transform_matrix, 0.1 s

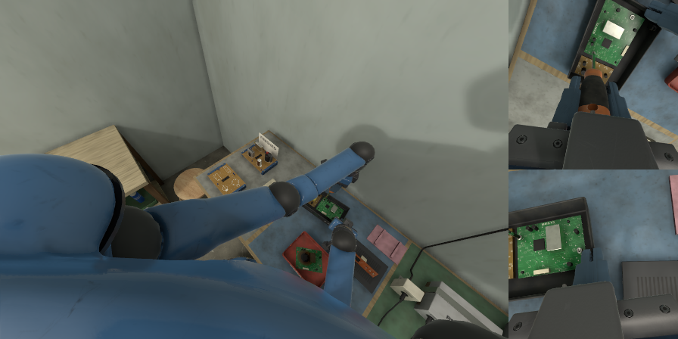R 444 -290 845, 62 -27 -74, -40 -92 0, 2. L 549 -206 967, 0 0 -100, -99 16 0, 33. Base. Camera 97 22 1622, 54 17 -83, 30 -95 0
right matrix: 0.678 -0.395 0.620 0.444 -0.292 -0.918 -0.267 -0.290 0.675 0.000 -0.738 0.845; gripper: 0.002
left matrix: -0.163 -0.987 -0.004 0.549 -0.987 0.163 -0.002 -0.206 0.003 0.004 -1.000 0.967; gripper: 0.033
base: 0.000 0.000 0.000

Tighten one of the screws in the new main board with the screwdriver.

right matrix: 0.678 -0.396 0.619 0.444 -0.292 -0.918 -0.268 -0.290 0.675 0.000 -0.738 0.846; gripper: 0.000
left matrix: -0.607 -0.794 0.004 0.551 -0.794 0.607 0.001 -0.207 -0.003 -0.002 -1.000 0.962; gripper: 0.023
